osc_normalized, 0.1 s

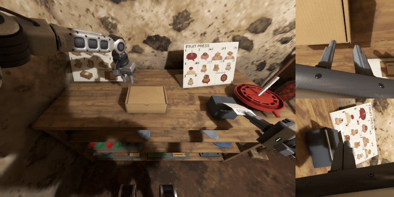R 363 -425 936, 94 31 -13, 14 -2 99, 0. L 597 113 949, 19 -7 -98, 34 94 0, 35. Base. Head 0 45. Camera 121 0 1280, 71 0 -71, 0 -100 0

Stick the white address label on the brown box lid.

[0.042, 0.113, 0.003, 0.001, -0.002, 0.008, 1.00, 0.000, 0.000, 0.000, 0.000, 0.000, 0.000, 0.36, 0.000, 0.000, 0.000, 0.000, 0.000]
